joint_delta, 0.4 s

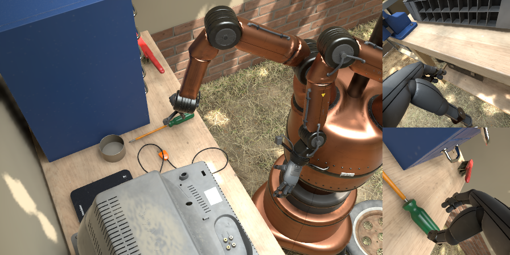R joints 59 36 -4 111 102 -46 -42, 133 -579 71, -14 14 -98, -69 -72 -1, 48, tips 12 9 104, 20 70 106, 5 70 105, -8 34 55. L joints -82 79 -27 124 11 -23 87, 289 -171 46, -7 -45 -89, -94 -27 21, 81, tips 13 10 103, 18 -89 104, 3 -89 105, -11 -90 102. Torso joints 262. Camera 1044 -200 1384, -53 -20 -82, -33 94 -1

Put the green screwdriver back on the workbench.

R506604524351591409339501t500501500i500500500m500500500r500500500 L500500500501500500500500
